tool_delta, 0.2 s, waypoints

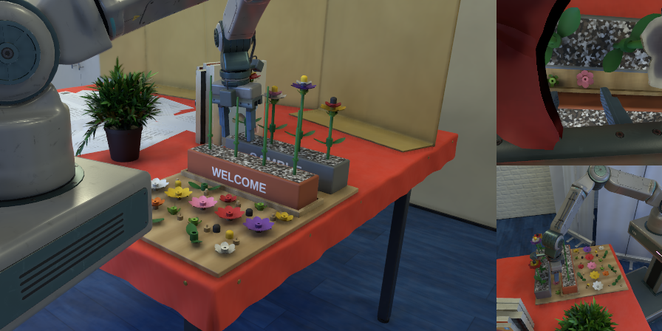R -11 336 1131, 8 100 6, 86 -4 -51, 58. Base. Camera 442, 1 34 94, 100 -4 0

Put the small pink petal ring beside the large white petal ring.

R499502524500500501500 B500500500
